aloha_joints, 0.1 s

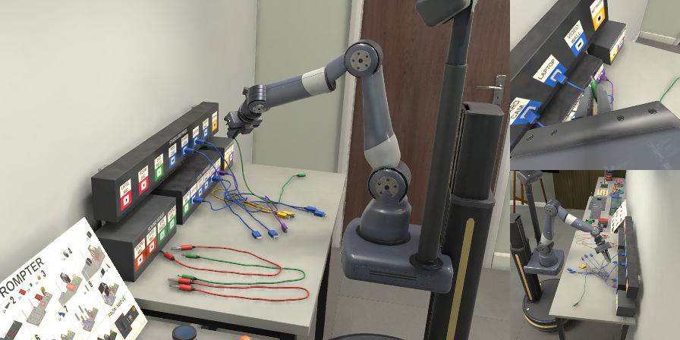R joints 6 22 89 -46 40 68, 586 -157 224, 51 -52 -69, -71 -71 0, 10. Torso joints 422. Base. Camera 92 1609 758, 21 -92 -34, -97 -24 3
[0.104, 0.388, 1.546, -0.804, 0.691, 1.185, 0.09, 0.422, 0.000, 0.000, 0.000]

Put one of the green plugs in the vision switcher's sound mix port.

[0.016, 0.339, 1.586, -0.768, 0.657, 1.111, 0.00, 0.422, 0.000, 0.000, 0.000]
